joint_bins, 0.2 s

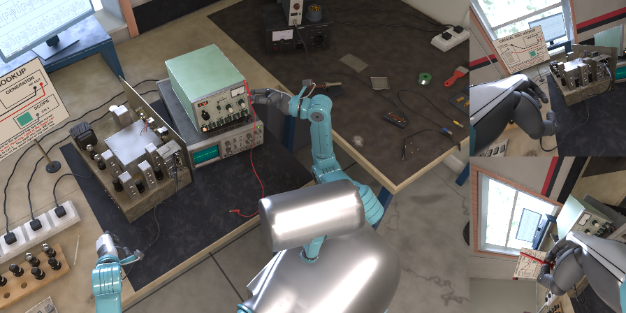R joints 44 27 19 126 58 -84 116, 503 -275 495, 51 83 23, 82 -38 -43, 1, tips 18 34 106, 19 56 108, 6 45 63. L joints 46 62 -25 117 66 -65 46, 516 264 270, 16 -43 -89, -98 0 -17, 11, tips 17 -28 106, 18 -65 107, 6 -43 74. Torso joints 361. Base. Camera -126 371 1389, 45 -41 -80, -72 -69 -5

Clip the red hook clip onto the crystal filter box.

108 132 146 124 137 122 125 0 128 130 128 128 126 127 128 128 128 128 128 128 128 128 128 128 29 128 128 128 128 128 128 128 128 128 128 128 128 128
